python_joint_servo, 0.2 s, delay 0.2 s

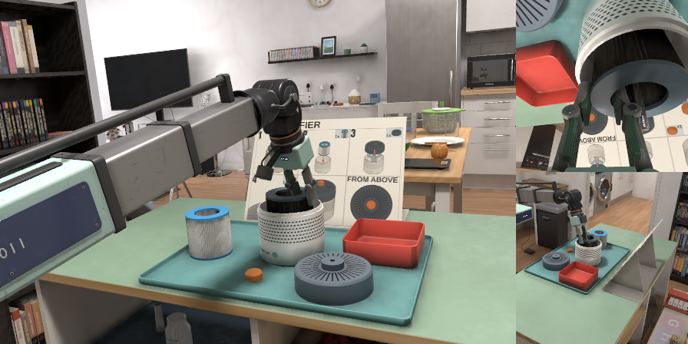R joints 11 101 129 139 0 -79 0, 832 -155 144, 36 -7 -93, 19 98 0, 23. Torso joints 532. Camera -44 -493 405, 87 44 -21, 43 -90 -8
arm.servo_j([0.195, 1.757, 0.129, 0.139, -0.001, -1.387, -0.006])
arm.gripper.move(0.023)
torso.move(0.532)

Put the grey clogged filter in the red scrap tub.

arm.servo_j([0.195, 1.823, 0.134, 0.144, 0.001, -1.455, -0.005])
arm.gripper.move(0.000)
